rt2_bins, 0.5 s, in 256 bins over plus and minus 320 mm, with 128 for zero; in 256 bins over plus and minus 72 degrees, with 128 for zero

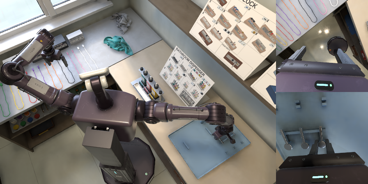R 149 -679 803, 0 0 -100, -62 79 1, 24. L 398 441 1180, 0 0 -100, 0 -100 0, 110. Base. Camera -359 -270 2190, 50 12 -86, 13 -99 -6

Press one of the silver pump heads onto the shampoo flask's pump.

0 131 135 140 127 128 123 255 128 128 128 128 128 128 0 128 128 128
